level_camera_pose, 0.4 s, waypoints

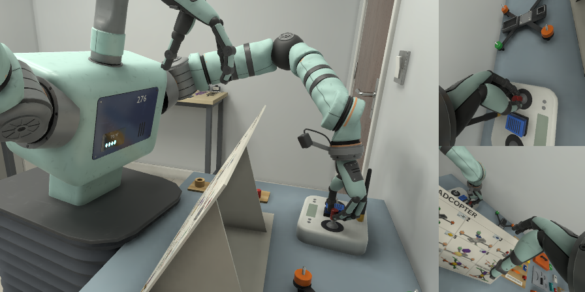R -32 45 476, -8 100 4, 90 8 -43, 81, tips 13 -10 103, 18 89 104, 3 90 105. L 251 332 588, -17 94 30, -48 -34 81, 8, tips 13 -27 104, 21 -48 105, 5 -48 105. Base. Camera 402, 1 32 95, 100 -4 0
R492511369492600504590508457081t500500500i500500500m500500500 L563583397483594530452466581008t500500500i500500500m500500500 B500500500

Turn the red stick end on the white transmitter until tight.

L563583397511594532530466589000t501488496i498507497m500505498
